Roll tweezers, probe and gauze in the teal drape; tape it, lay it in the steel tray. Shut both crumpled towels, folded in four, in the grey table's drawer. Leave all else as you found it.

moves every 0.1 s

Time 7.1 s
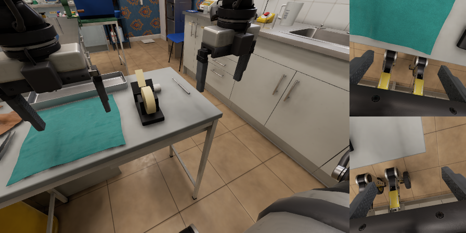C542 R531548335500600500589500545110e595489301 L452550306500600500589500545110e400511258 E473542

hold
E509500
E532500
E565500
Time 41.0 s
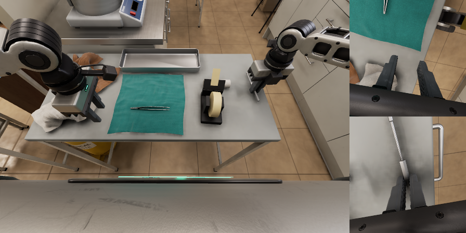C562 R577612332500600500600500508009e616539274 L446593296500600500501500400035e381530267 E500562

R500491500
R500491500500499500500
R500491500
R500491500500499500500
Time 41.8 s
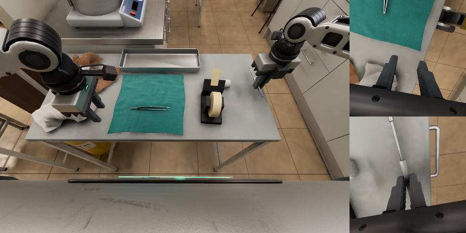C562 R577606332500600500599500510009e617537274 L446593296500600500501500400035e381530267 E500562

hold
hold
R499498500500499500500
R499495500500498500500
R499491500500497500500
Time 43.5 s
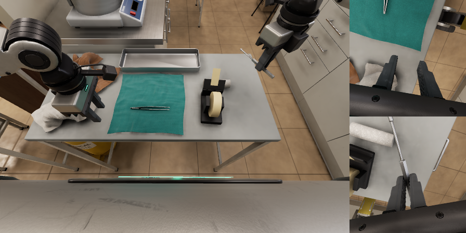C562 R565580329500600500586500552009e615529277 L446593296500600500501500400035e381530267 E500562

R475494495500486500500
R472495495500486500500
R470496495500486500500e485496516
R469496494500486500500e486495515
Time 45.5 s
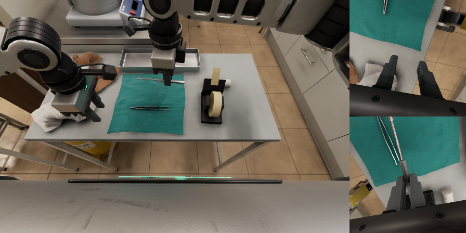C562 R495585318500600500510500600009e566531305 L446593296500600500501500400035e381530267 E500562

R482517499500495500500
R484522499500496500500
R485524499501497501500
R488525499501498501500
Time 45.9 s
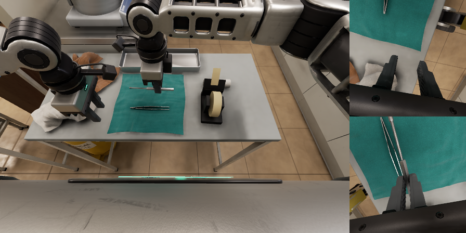C562 R487594318500600500503500600009e558536305 L446593296500600500501500400035e381530267 E500562

R491524499500498500500
R493521500500498500500
R494518500500498500500
R497514500e495503499
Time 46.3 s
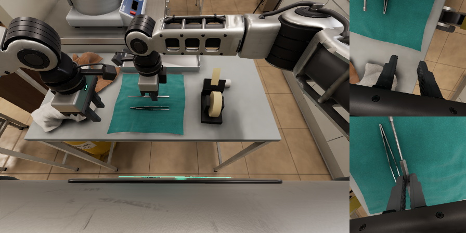C562 R484604317500600500500500600009e554541304 L446593296500600500501500400035e381530267 E500562

R498511500
R498507500500499500500
R498506500
hold
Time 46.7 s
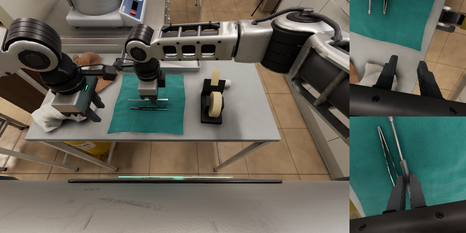C562 R483608317500600500499500600009e553542303 L446593296500600500501500400035e381530267 E500562

hold
hold
R501502500
R501504500
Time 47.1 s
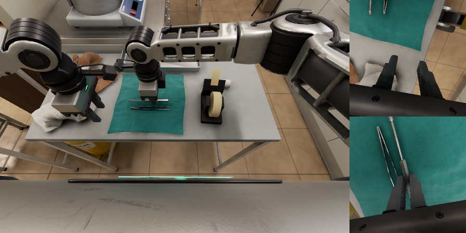C562 R483609317500600500499500600009e553543303 L446593296500600500501500400035e381530267 E500562

R500506500
R500507500
R500506500
R500505500501501501500
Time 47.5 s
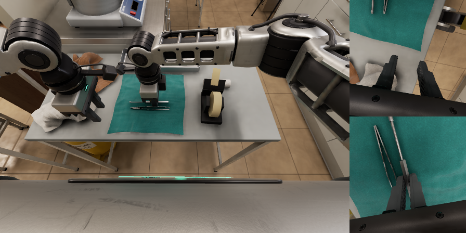C562 R483611317500600500500500600009e553544303 L446593296500600500501500400035e381530267 E500562

hold
R500501500500500500500
hold
hold
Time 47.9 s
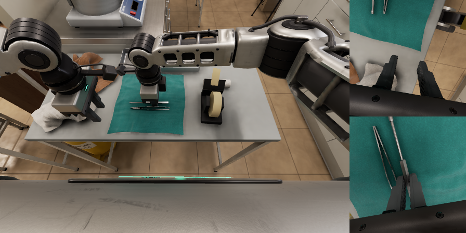C562 R483612317500600500500500600009e553545303 L446593296500600500501500400035e381530267 E500562

R500499500500500500508
hold
hold
hold
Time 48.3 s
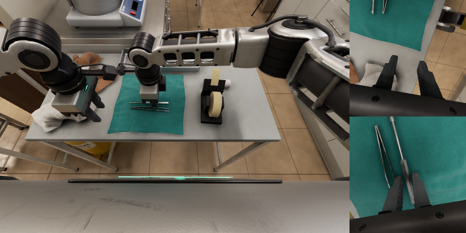C562 R483612317500600500500500600017e553545303 L446593296500600500501500400035e381530267 E500562

R500498500
R500494500
R500490500
R501486501
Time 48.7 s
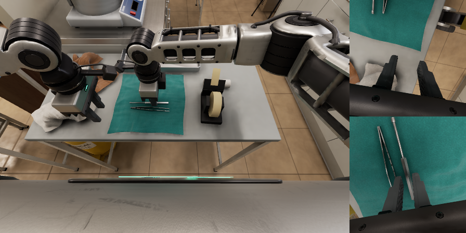C562 R483609317500600500500500600017e553543303 L446593296500600500501500400035e381530267 E500562

R502481501
R502477501500500500538
R503474502500500501500
R507472504500500502500
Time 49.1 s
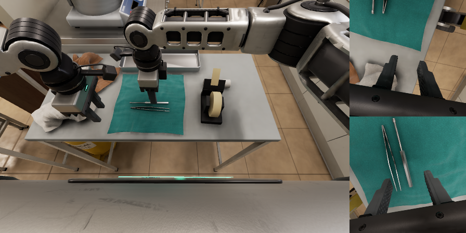C562 R484598318498600501500499600055e555539304 L446593296500600500501500400035e381530267 E500562

R514471505499500502500
R520470506500500502500
R526470508500500503500e531484499
R530472509499500503500e534484497
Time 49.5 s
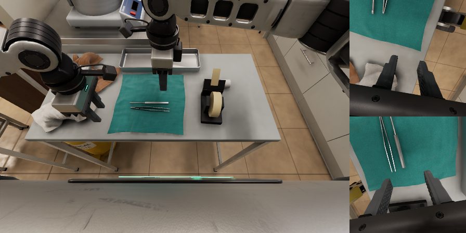C562 R495585322494600500500500600055e566533305 L446593296500600500501500400035e381530267 E500562

R532477509499500503500
R533481509500500503500
R533487510500500503500
R533493510500500503500
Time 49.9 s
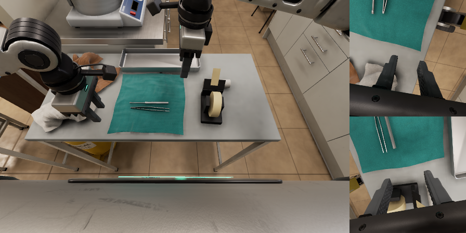C562 R509577326489599500500500600055e581529302 L446593296500600500501500400035e381530267 E500562

R534497510500500504500
R537500511500500505500
R539500513500500505500
R540500513500500505500
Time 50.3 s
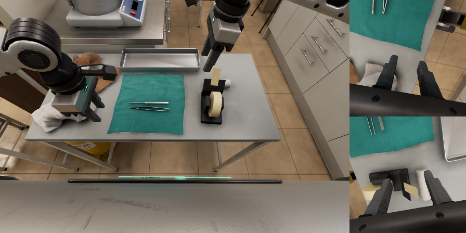C562 R526577331482598500500500600055e595531295 L446593296500600500501500400035e381530267 E500562

R540500513500500506500e529499480
R539500513500500506500e526500480
R535500511500500505500
R529501508500500505500
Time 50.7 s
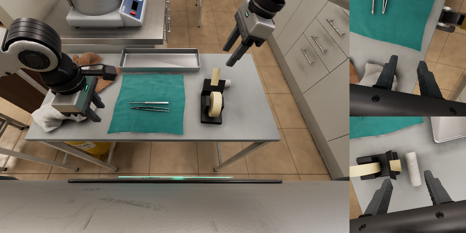C562 R542577336473596500500500600055e607532286 L446593296500600500501500400035e381530267 E500562

R521501506500500505500
R515505503500500504500
R511515502500500502500
R508525501500500502500
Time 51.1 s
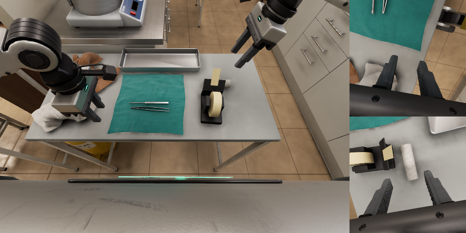C562 R549581338468595500500500600055e611534282 L446593296500600500501500400035e381530267 E500562

R505531500
R504531500500500501500
R502526500
R501521500
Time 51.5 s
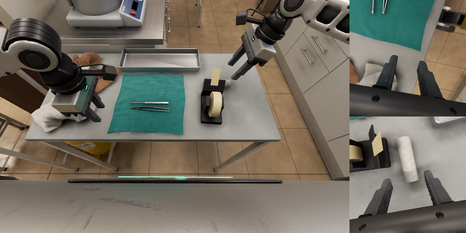C562 R550594338466594500500500600055e612539280 L446593296500600500501500400035e381530267 E500562

R500514500
R500509500500500501500
R500504500
hold
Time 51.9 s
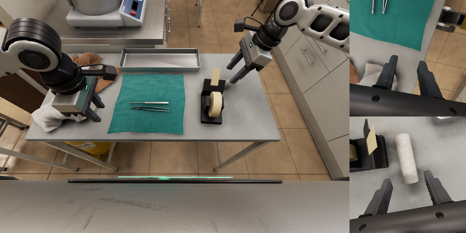C562 R550597338465594500500500600055e611541279 L446593296500600500501500400035e381530267 E500562

hold
R499503500e499497502
R497507500
R495510501
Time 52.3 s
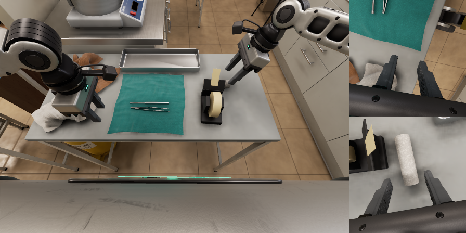C562 R549599338465594500500500600055e611541280 L446593296500600500501500400035e381530267 E500562

R495513501500500499500
R495514501
R494515500
R494515500
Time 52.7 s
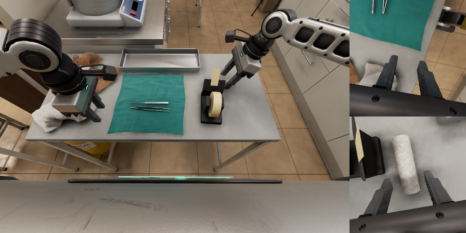C562 R547606338466594500500500600055e609544281 L446593296500600500501500400035e381530267 E500562

R494514501
R496511501
R497508500
hold
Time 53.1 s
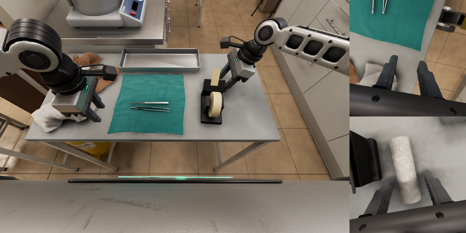C562 R545610338466594500500500600055e607546282 L446593296500600500501500400035e381530267 E500562

hold
hold
R500500500500500500497
R500500500500500500496
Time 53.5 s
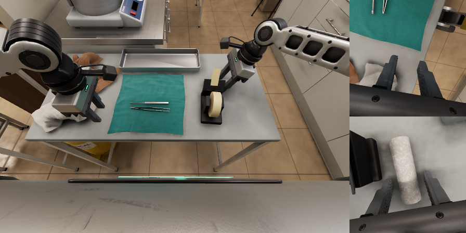C562 R545610338466594500500500600051e607546282 L446593296500600500501500400035e381530267 E500562

R500500500500500500497
hold
R500500500500500500497
hold
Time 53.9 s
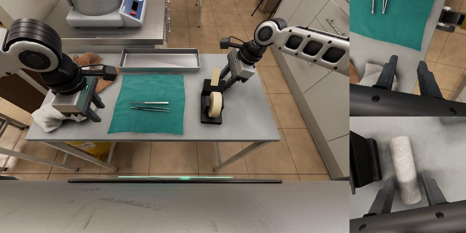C562 R545610338466594500500500600046e607546282 L446593296500600500501500400035e381530267 E500562

R500500500500500500497
hold
R500500500500500500497
hold
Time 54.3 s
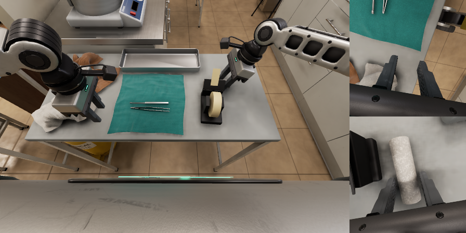C562 R545610338466594500500500600040e607546282 L446593296500600500501500400035e381530267 E500562

R500500500500500500497
hold
R500500500500500500497
hold
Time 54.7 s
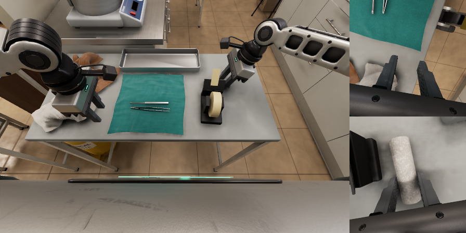C562 R545610338466594500500500600034e607546282 L446593296500600500501500400035e381530267 E500562

R500500500500500500497
hold
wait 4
R501498502
R503495504
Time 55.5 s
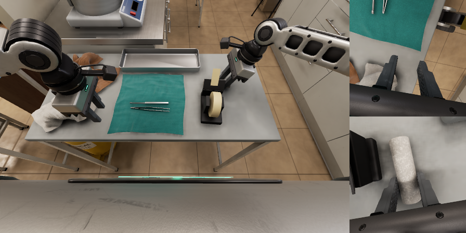C562 R545610338466594500500500600032e607546282 L446593296500600500501500400035e381530267 E500562

R503492506
R504489507
R504484510
R504480512
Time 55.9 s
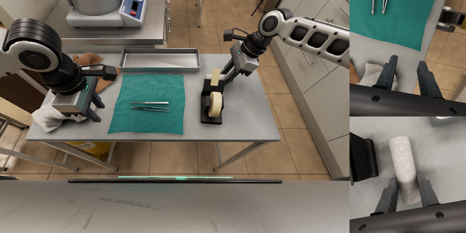C562 R547605342466594500500500600032e607544283 L446593296500600500501500400035e381530267 E500562

R502476510
R499471508
R493466505
R486463503e495483509
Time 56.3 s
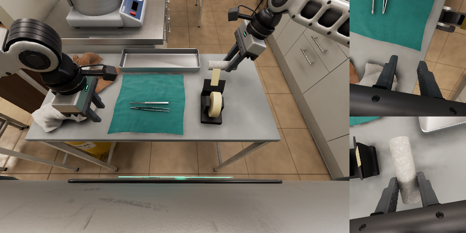C562 R546592345466594500500500600032e605540286 L446593296500600500501500400035e381530267 E500562

R481469503
R478478501
R474488499
R471496497
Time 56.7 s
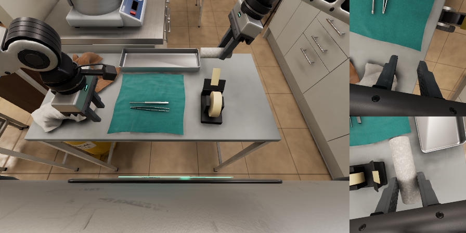C562 R538582346466594500500500600032e601535290 L446593296500600500501500400035e381530267 E500562

R467500495
R464501493
R463501491
R463501490e482499510
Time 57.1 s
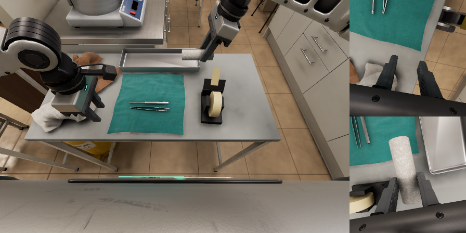C562 R521582343466594500500500600032e593536295 L446593296500600500501500400035e381530267 E500562

R464501489e483498509
R466501489
R467504487
R466508485500500501500
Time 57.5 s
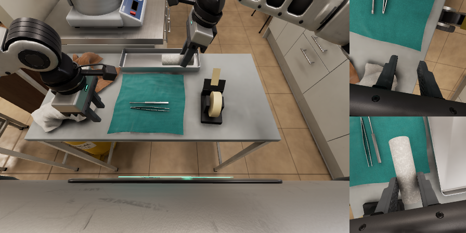C562 R505583337466594500500500600032e585536299 L446593296500600500501500400035e381530267 E500562

R467513483
R469516483
R471518483
R474519484
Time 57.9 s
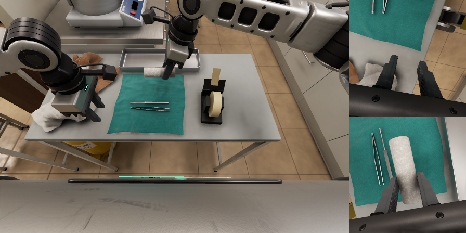C562 R491589330466594500500500600032e576540301 L446593296500600500501500400035e381530267 E500562

R479521487e485507502
R484521491
R488522494
R492522495
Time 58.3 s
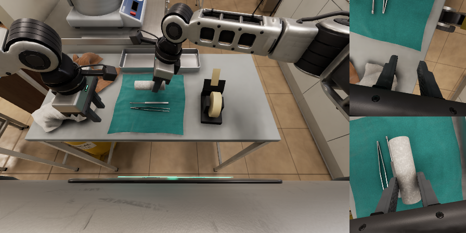C562 R483599325466594500500500600032e570544302 L446593296500600500501500400035e381530267 E500562

R495518497
R496515498
R498511499
R499507499
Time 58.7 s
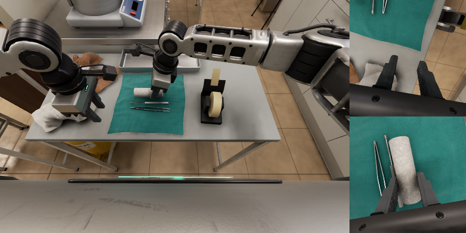C562 R482606324466594500500500600032e568548301 L446593296500600500501500400035e381530267 E500562

hold
R500501500
hold
hold
R500501499
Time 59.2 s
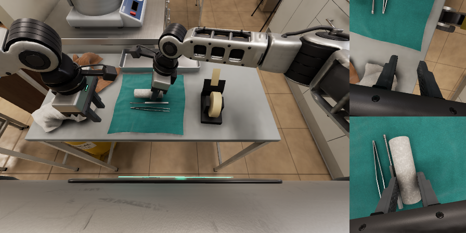C562 R482607324466594500500500600032e568549301 L446593296500600500501500400035e381530267 E500562

R500503498
R500505498
R500505498
R500503499
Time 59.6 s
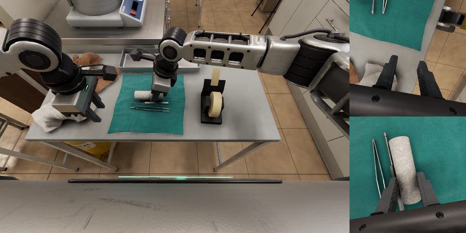C562 R482609323466594500500500600032e568550300 L446593296500600500501500400035e381530267 E500562

hold
hold
R500500500500501499510
hold
R500500500500500500500
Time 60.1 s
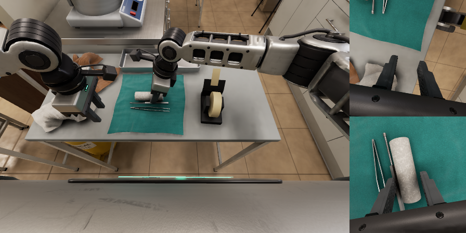C562 R481609323466594500501500600042e568550301 L446593296500600500501500400035e381530267 E500562

hold
hold
hold
R501497500
R502492500
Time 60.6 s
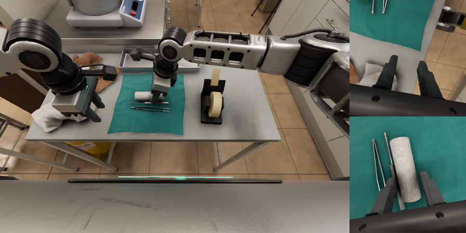C562 R482608323466594500500500600042e568549301 L446593296500600500501500400035e381530267 E500562

R503486500 L501501500
R505481500 L501502500
R507479499500499500500 L502503499
R509480497 L504503499
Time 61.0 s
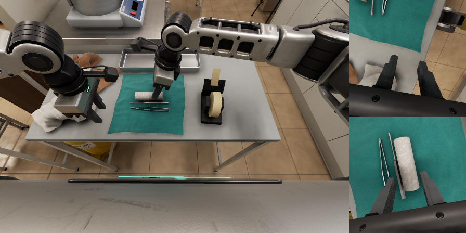C562 R484600323466594500499500600042e571546301 L447594296500600500501500400035e381531267 E500562

R512484492500500496500 L506504499
R515489485500500492500 L508505499
R516492478500500490500e503485503 L510506499
R516494473499500489497 L512506498
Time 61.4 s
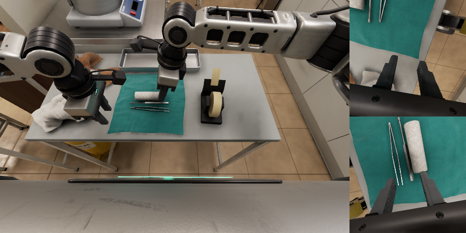C562 R491595315478597500500500600040e574540302 L451596295500600500501500400035e383532271 E500562

R513497473499500490496 L512507498
R508500475500500491497 L510508498
R504505476500500493500 L509510498
R502510478500500494500 L508511498
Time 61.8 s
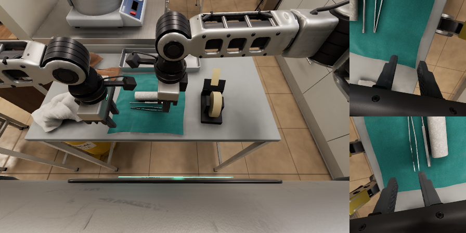C562 R494596304490599500500500600036e573538303 L456600294500600500501500400035e387535275 E500562

R502516479500500494500 L508512499
R501520481500500495500 L508514499
R501521483499500495500 L506514500
R501520487499499496497 L505511500500501500500
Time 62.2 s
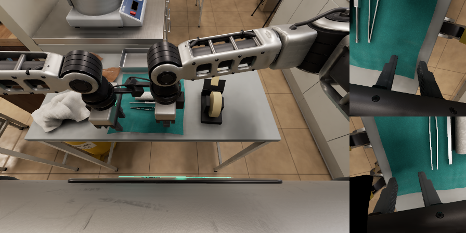C562 R495604296498600500500500600035e568542303 L459606294500600500500500400035e389538278 E500562

R501515491500499497500 L503508499
R501509495 L502505500
R500504497
hold
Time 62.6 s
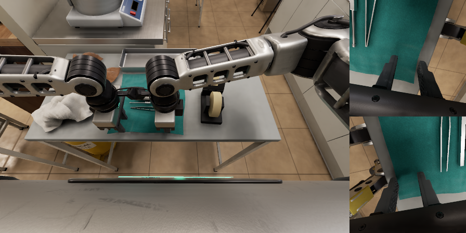C562 R495608294500600500499500600033e566544302 L459608294500600500500500400035e390539278 E500562

hold
hold
R500503501 L500503500
R500505501500501500500 L500506501
R500507501 L500507502
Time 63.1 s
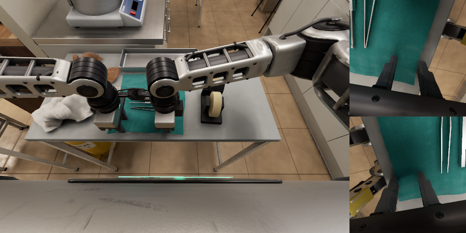C562 R495609294500600500500500600033e566545302 L459610294500600500500500400035e391540278 E500562

R500508501 L499508503500500499500
R500508500 L499508503
R499506500 L500506502
R499504500
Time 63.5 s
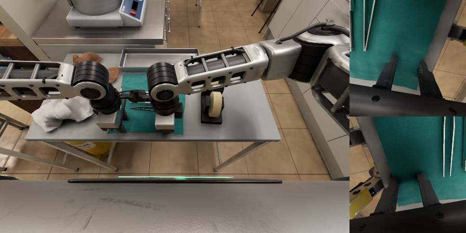C562 R495612294500600500500500600033e566547302 L459612295501600500500500400035e391541278 E500562

R500501500 L500501500
L500500500500499500497
L500500500500499500496
hold
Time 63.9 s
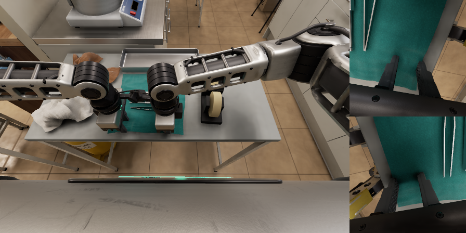C562 R495613294500600500500500600033e566547302 L459613295501600500501500400031e391541278 E500562

L500500500500500500503
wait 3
R500501500 L500501500
R500502500 L500502500
hold
